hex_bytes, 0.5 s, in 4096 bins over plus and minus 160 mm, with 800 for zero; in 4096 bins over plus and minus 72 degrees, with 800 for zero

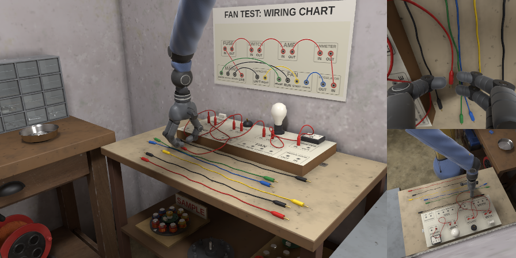R -56 467 1215, -2 99 12, -86 4 -52, 18, tips 0 -22 158, 15 19 160, -15 19 160. Base. Camera 496, -1 32 95, 100 4 0

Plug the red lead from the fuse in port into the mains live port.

827809921800800800EFA8008158008007F67FF8007F77FF800800800
